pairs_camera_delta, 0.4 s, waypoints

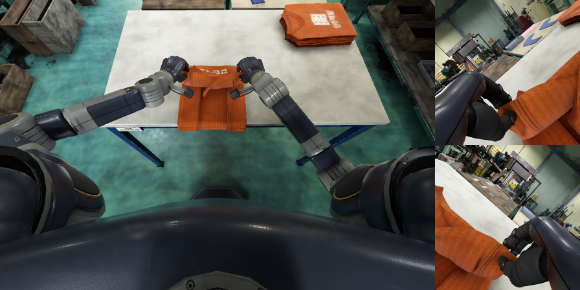R 95 -277 672, -12 -11 99, -23 -96 -14, 1, tips 18 45 121, 22 62 126, 4 60 125, -12 56 122, -27 56 109. L -131 -280 673, 11 -11 99, -22 97 13, 1, tips 17 -45 122, 21 -61 126, 4 -60 126, -13 -54 122, -27 -55 109. Base. Head 0 69. Camera 1452, 0 -36 -93

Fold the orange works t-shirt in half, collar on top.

R: position x=+0 y=-1 z=+1 rotation rx=-0.2 ry=+0.0 rz=+0.0 grip=-1 thumb thumb_x=+1 thumb_y=+19 thumb_z=-9 index index_x=-2 index_y=-18 index_z=-6 middle middle_x=+0 middle_y=-8 middle_z=-3 ring ring_x=+0 ring_y=-1 ring_z=+0 little little_x=+0 little_y=+1 little_z=+0 | L: position x=+0 y=-1 z=+1 rotation rx=-0.2 ry=+0.0 rz=+0.0 grip=-1 thumb thumb_x=+1 thumb_y=-20 thumb_z=-10 index index_x=-1 index_y=+18 index_z=-7 middle middle_x=+0 middle_y=+8 middle_z=-4 ring ring_x=+1 ring_y=+1 ring_z=+0 little little_x=+0 little_y=+0 little_z=+0 | base forward=-55 left=+0 turn_left=+0.0
